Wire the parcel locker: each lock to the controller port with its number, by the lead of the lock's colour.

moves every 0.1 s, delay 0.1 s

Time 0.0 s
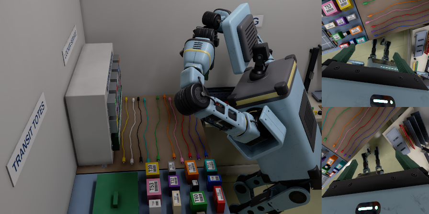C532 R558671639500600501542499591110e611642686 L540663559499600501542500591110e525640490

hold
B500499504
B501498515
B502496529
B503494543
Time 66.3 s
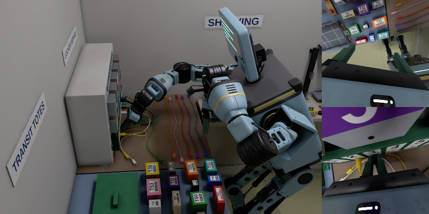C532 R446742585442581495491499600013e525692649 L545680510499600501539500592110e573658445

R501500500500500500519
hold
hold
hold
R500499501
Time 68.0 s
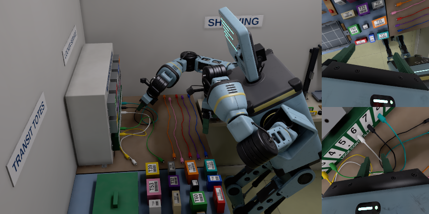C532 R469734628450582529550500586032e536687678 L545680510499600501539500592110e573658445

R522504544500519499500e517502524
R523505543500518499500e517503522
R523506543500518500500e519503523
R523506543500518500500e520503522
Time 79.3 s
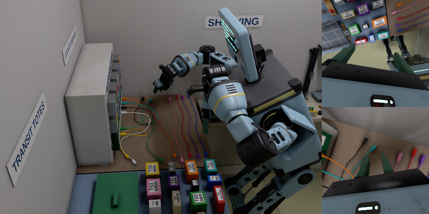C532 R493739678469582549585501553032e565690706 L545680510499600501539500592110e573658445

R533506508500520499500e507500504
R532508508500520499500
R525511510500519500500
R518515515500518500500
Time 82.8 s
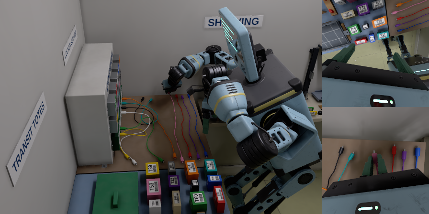C532 R504744689475582551590500544014e576691710 L545680510499600501539500592110e573657445

R473491493500482501500
R473492493500482500500
R473492493500482500500
R473494493500482500500
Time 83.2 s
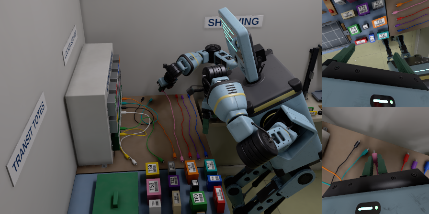C532 R492740686462582543575500566014e573690709 L545680510499600501539500592110e573658445

R473494492500482501500
R474494492500482501500
R474495492500482500500
R474495491500482500500
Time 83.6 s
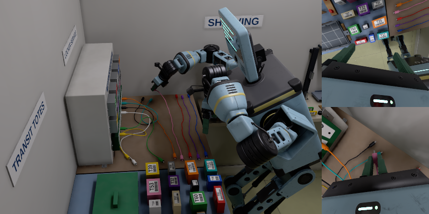C532 R481737682452582531554500584014e570689708 L545680510499600501539500592110e573658445

R474495490500482500500
R474496490500482501500e490497495
R474498490500482501500e490495495
R474499491500482500500
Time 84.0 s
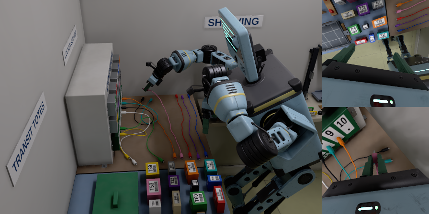C532 R469736678445582517529500596014e566688706 L545680510499600501539500592110e573658445

R475503492500482500500
R475507493500482500500
R475511495500484501500
R475511496500486501500
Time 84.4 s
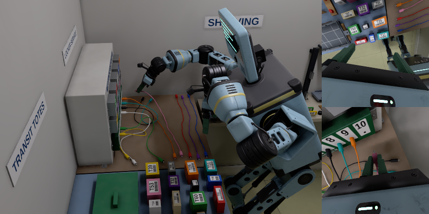C532 R458738674443582501502500600014e560689702 L545680510499600501539500592110e573658445

R475509497500491500500
R478505497
R487502498
R496500500
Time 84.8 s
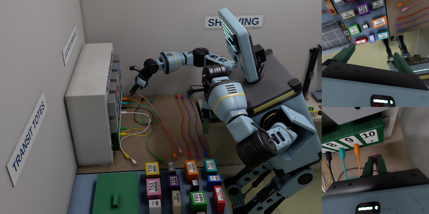C532 R448741673443582495491500600014e553691697 L545680510499600501539500592110e573658445

R500500501
hold
hold
hold
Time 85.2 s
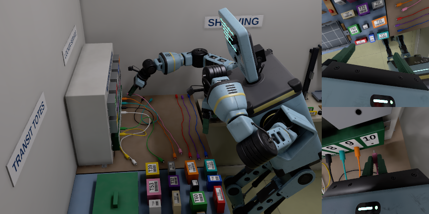C532 R447741673443582495491500600014e553691697 L545680510499600501539500592110e573658445

R495501500
R490501500
R488501499
R489501498
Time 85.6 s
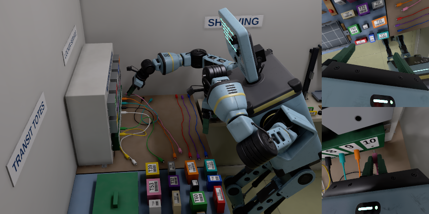C532 R444742673443582495491500600014e550691694 L545680510499600501539500592110e573658445

R491500499
R491499499
R492500500500500501500
R490500500500501503500
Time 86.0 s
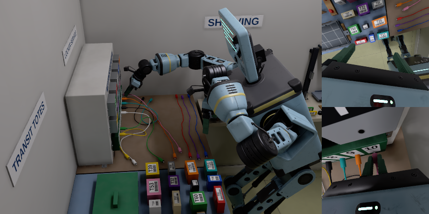C532 R441742672443582495491500600014e547692691 L545680510499600501539500592110e573658445

R490500500500501503500
R490500500500500503500
R491500500500500503500
hold
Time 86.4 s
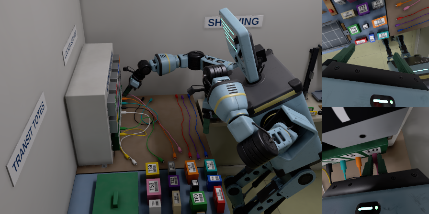C532 R440742672442581495491500600014e546692690 L546680510499600501539500592110e573658445

hold
R497500501500500501500
R501499501500500500500
R502499501500501499500e501495501
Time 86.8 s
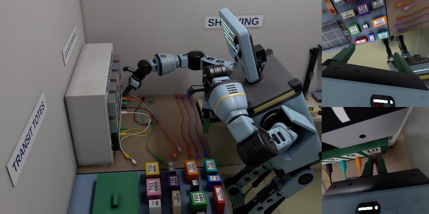C532 R440742672442582495491500600014e547692691 L545680510499600501539500592110e573658445

hold
R501500500500500500500
hold
R501500500500500500518
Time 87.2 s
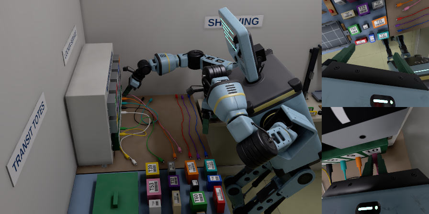C532 R440742672443582495492500600014e546691691 L545680510499600501539500592110e573658445

hold
hold
hold
R501497500
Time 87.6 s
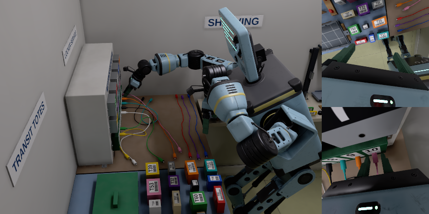C532 R440742672443582495492500600032e547691691 L545680510499600501539500592110e573658445

R508487499500498500500
R515476495500495500500
R522478483500489500500
R527486471500484500500
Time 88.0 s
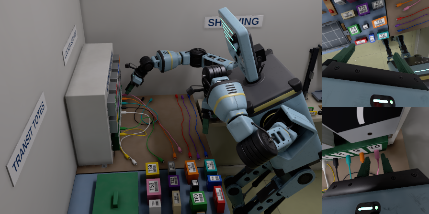C532 R446734669443582490483500599032e551689695 L545680510499600501539500592110e573658445

R528494465500482500500
R527498462500482500500e512498509
R527502460500481500500e508498506
R526503460500481500500
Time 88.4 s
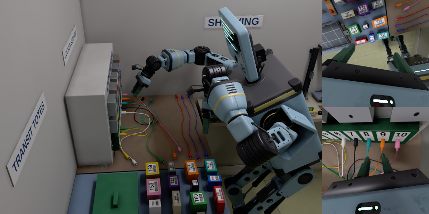C532 R458733653448582475457500590032e557688700 L545680510499600501539500592110e573657445

R527504460500481499500
R527504461500482499500
R528504461500482500500
R528504462500482500500
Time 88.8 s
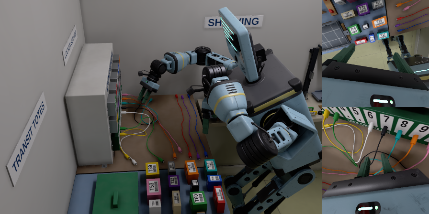C532 R471734635457582462433499575032e557690700 L545680510499600501539500592110e573658445

R529504463500482500500e497500498
R529505463500481500500e497499498
R530505463499481500500
R530504463499482500500
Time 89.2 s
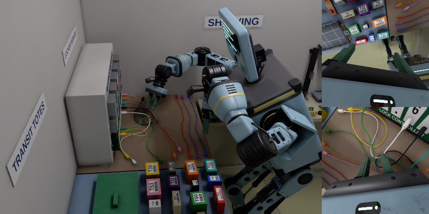C532 R484736619469582451415500553032e556690699 L545680510499600501539500592110e573657445

R530506464500482500500
R530505464500482500500
R531505464500481499500
R530505464500482499500e485501487
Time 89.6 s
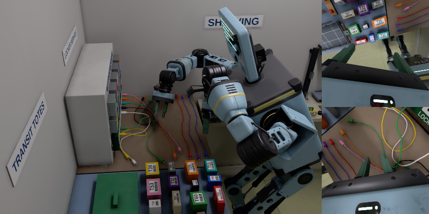C532 R498739603484582445404500527032e552692696 L545680510499600501539500592110e573658445

R530506465500482500500e484500485
R530506465500482500500
R530506464500482500500
R528507463500482500500
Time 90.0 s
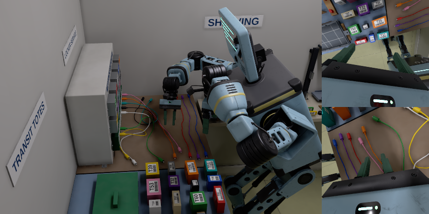C532 R511741588500582443400500500032e545693689 L545680510499600501539500592110e573658445

R521510463500481500500
R514514463500482500500e477508469
R509515469500488500500e482507473
R505513478500493500500e488507480
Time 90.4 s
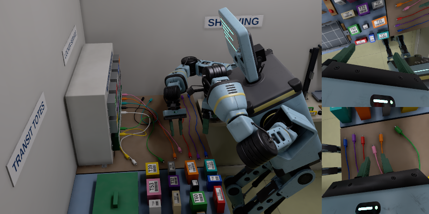C532 R518747572514582445403500476032e535697676 L545680510499600501539500592110e573658445

R503508489e495504491
hold
R500500500
hold
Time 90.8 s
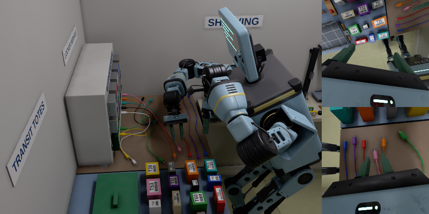C532 R519749570515582445404500473032e534698673 L545680510499600501539500592110e573658445

hold
R502511498
R505523495499501500500
R505525493
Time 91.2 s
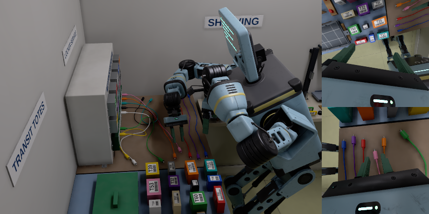C532 R520754569515582444404500474032e534701672 L545680510499600501539500592110e573658445

R503520493500501500500
R502515494
R501511495
hold
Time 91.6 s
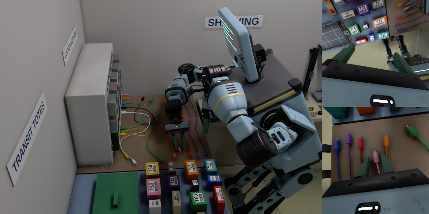C532 R521761566515582444403500474032e533705670 L545680510499600501539500592110e573658445

R500502500
R500501500500500500468
hold
hold
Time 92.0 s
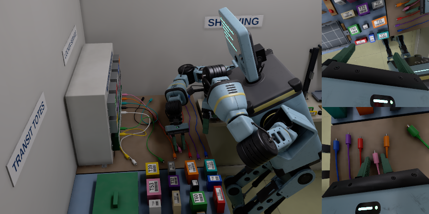C532 R521761566515582444403500474016e533705670 L545680510499600501539500592110e573658445

hold
hold
hold
R499486502500504500500e500489505
R498471505500509500500e502480511
